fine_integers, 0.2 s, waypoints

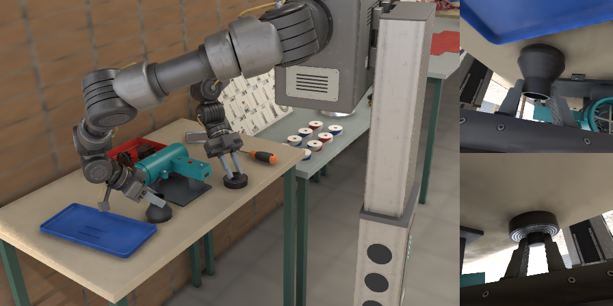R 354 -52 35, -58 41 -70, -58 -82 0, 24. L 472 196 56, -41 -57 -71, 82 -58 0, 40. Base. Camera -276 1201 791, 41 -80 -44, -90 -44 -4
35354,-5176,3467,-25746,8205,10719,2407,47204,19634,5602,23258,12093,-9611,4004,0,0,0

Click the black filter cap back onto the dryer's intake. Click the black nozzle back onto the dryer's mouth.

35753,-5294,4473,-25843,7566,10360,0,47438,19707,6846,23416,11482,-9405,3053,1,-1,-5
